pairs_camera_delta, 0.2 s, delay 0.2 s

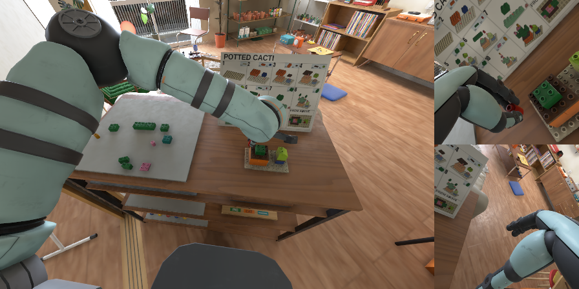R 412 -124 249, -2 68 73, 53 -61 59, 81, tips 13 -10 103, 18 89 104, 3 90 105. L 114 -12 495, 1 64 77, -12 77 -63, 8, tips 13 -26 104, 20 -46 106, 6 -48 105. Base. Head 7 43. Camera 500, -2 -63 -78

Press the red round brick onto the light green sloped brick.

R: position x=+0 y=+0 z=+0 thumb thumb_x=+0 thumb_y=+0 thumb_z=+0 | L: position x=+86 y=+3 z=-8 rotation rx=+0.6 ry=+0.8 rz=+0.4 grip=-8 thumb thumb_x=+1 thumb_y=-11 thumb_z=-3 index index_x=-2 index_y=+6 index_z=-2 middle middle_x=+0 middle_y=+6 middle_z=-3 | base forward=+0 left=+0 turn_left=+0.0 | head pan=+0.1 tilt=+0.0
